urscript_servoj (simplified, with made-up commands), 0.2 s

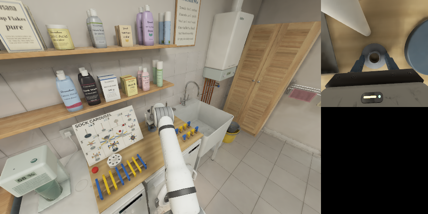R joints 12 64 60 7 46 -32, 794 -141 922, 20 5 -98, 25 -97 1, 59. Torso joints 604. Base. Camera 6 115 1658, 78 -34 -52, -40 -92 0
servoj([0.2176, 1.1185, 1.0424, 0.1274, 0.7945, -0.5542])
rq_move(118)
set_torso([0.604])
set_base([0.000, 0.000, 0.0000])

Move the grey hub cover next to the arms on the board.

servoj([0.2175, 1.1192, 1.0414, 0.1274, 0.7948, -0.5541])
rq_move(210)
set_base([0.000, 0.000, 0.0003])
